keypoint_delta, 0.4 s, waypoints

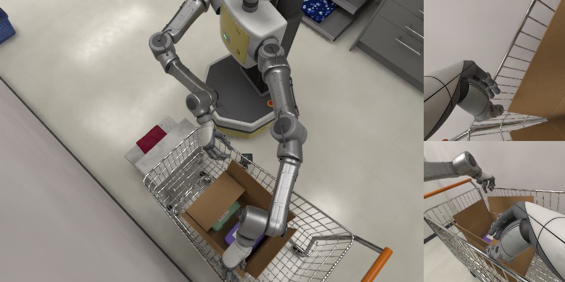R 70 1192 401, 72 60 -34, -35 -10 -93, 21, tips 16 32 134, 25 69 135, 6 69 135, -11 70 131. L 93 1181 -39, 27 82 -50, 82 8 57, 24, tips 15 -31 134, 25 -71 136, 7 -70 136, -11 -71 131. Camera 2022, 0 94 35, 100 0 0

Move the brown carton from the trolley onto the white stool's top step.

R507531476499498494503499502t500500501i500500500m500500500 L496550503513491494505492490t500500500m500500500r500500500
